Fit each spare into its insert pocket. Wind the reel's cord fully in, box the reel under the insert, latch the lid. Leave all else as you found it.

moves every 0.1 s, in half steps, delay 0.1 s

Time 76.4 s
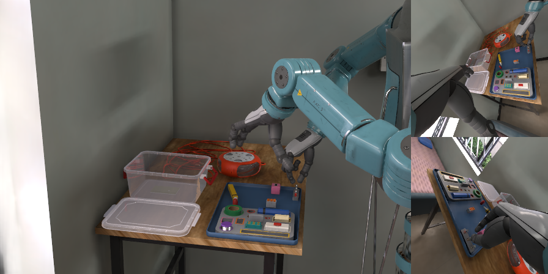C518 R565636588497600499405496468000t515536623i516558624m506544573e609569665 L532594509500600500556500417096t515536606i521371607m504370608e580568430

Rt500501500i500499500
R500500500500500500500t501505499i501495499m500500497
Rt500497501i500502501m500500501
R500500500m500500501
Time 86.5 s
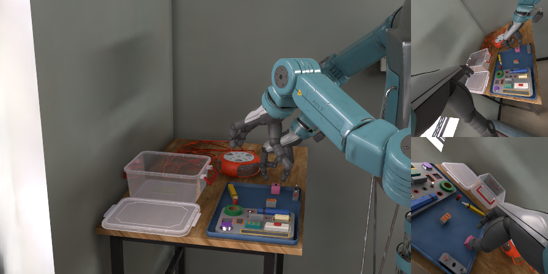C518 R551635592498600500402498517018t515524625i515570625m507544574e600574656 L532593509500600500556500417096t515536606i521371607m504370608e580567430

hold
hold
hold
hold
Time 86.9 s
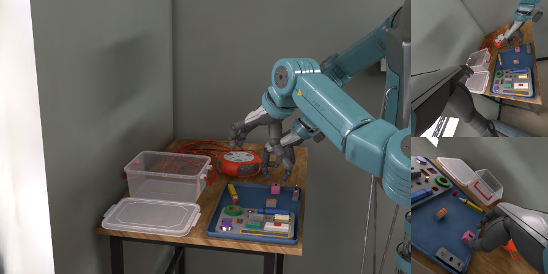C518 R552636594498600501402498520018t515524625i515570625m507544574e601574657 L532593509500600500556500417096t515536606i521371607m504370608e580567430

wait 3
R501510502498500501500
R503520501
R503526501
R500524500
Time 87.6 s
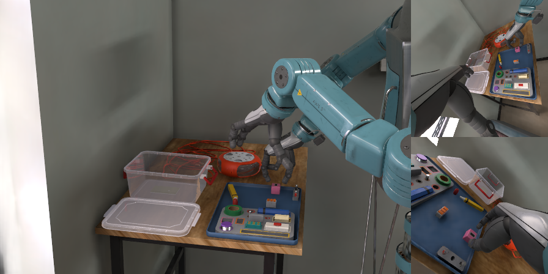C518 R552638594498600500402498520018t515524625i515570625m507544574e602575657 L532593509500600500556500417096t515536606i521371607m504370608e580567430

R500520500
R500514500
R500508500
hold
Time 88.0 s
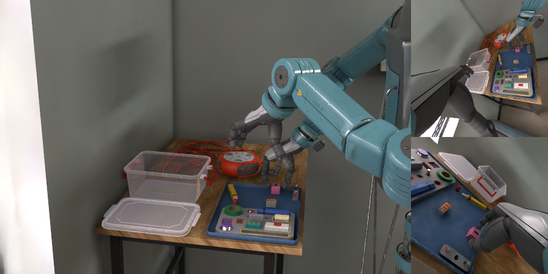C518 R552642594498600500402498520018t515524625i515570625m507544574e603576656 L532593509500600500556500417096t515536606i521371607m504370608e580567430

hold
Rt500504500i500498500
Rt500506500i500496500
Rt500506500i500496500
Rt500506500i500496500
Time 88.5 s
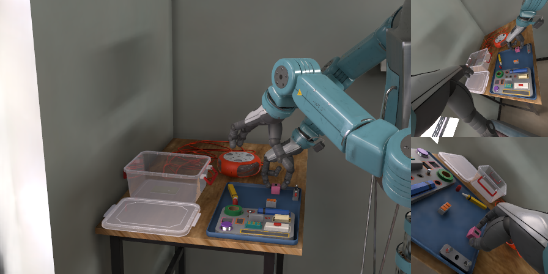C518 R552642594498600500402498520013t515528625i515567625m507544574e603577656 L532593509500600500556500417096t515536606i521371607m504370608e580567430

Rt500505500i500495500
Rt500503499i500497499
Rt501508497i501491497m500500498
Rt501514495i502486495m500500497
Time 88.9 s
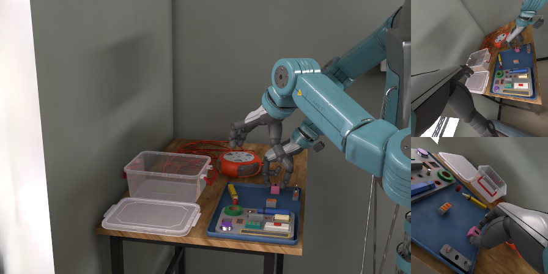C518 R552642594498600500402498520010t515530625i515566625m507544574e603577656 L532593509500600500556500417096t515536606i521371607m504370608e580567430

Rt501515495i502486496m500500497
Rt501515495i502486496m500500497
Rm500500497
Rm500500497
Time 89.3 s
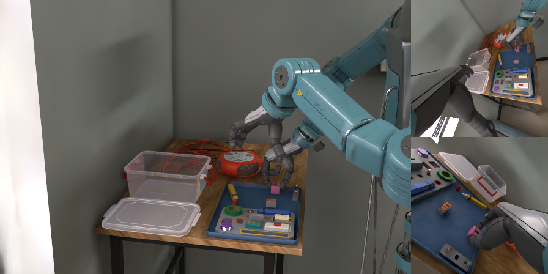C518 R552642594498600500402498520008t515531624i515565625m507544570e603577656 L532593509500600500556500417096t515536606i521371607m504370608e580567430

Rm500500497
hold
R500488500m500500497
R500468500
R494454492t501514496m500500497e483482505
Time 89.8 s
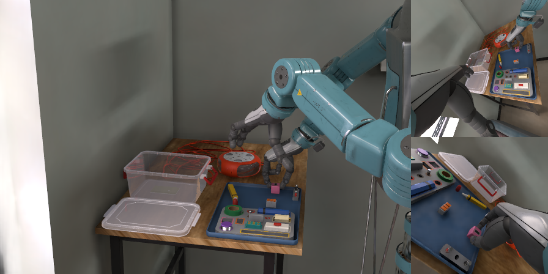C518 R552641594498600500402498520008t515531624i515565625m507544566e603576656 L532594509500600500556500417096t515536606i521371607m504370608e580567430

R485452480501498497500
R469464456504498494500
R452482431506500493500m500501499
R441496414507500491500
